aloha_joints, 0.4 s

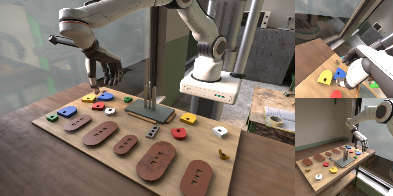R joints 25 44 64 -67 127 99, 550 -333 70, 0 0 -100, -98 -21 0, 67, tips 22 23 177, 30 111 178, 6 111 178, -18 111 173, -39 114 155. Torso joints 459. Base. Camera 1054 184 380, -77 -44 -47, -51 86 1
[0.432, 0.775, 1.118, -1.171, 2.224, 1.729, 0.49, 0.022, 0.023, 0.177, 0.030, 0.111, 0.178, 0.006, 0.111, 0.178, -0.018, 0.111, 0.173, -0.039, 0.114, 0.155, 0.459, 0.000, 0.000, 0.000]

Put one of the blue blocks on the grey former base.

[0.423, 0.789, 1.092, -1.170, 2.236, 1.724, 0.49, 0.022, 0.022, 0.177, 0.030, 0.110, 0.178, 0.006, 0.111, 0.178, -0.018, 0.111, 0.173, -0.039, 0.114, 0.155, 0.459, 0.000, 0.000, 0.000]
